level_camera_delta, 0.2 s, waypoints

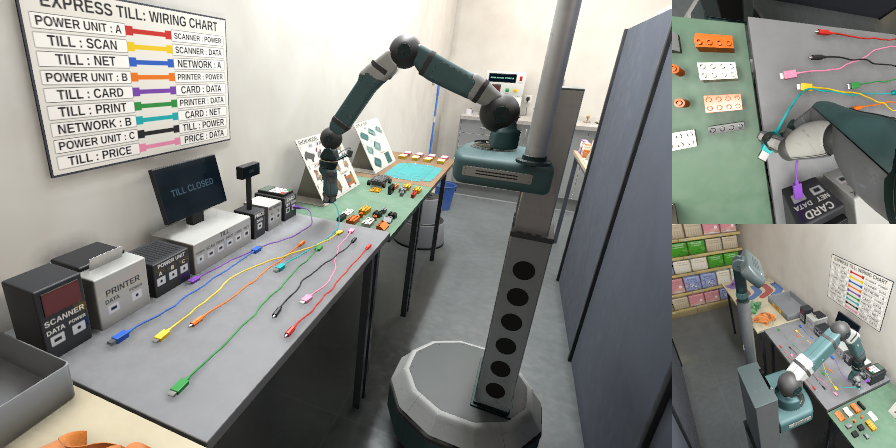R -15 463 1454, -22 78 59, 18 63 -76, 0, tips 49 46 118, 21 47 121, 5 36 70. Base. Camera 1343, 2 36 93, 100 -5 0

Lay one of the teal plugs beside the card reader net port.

R468497482503468502500t490507500i500496498m500500500 B500500500
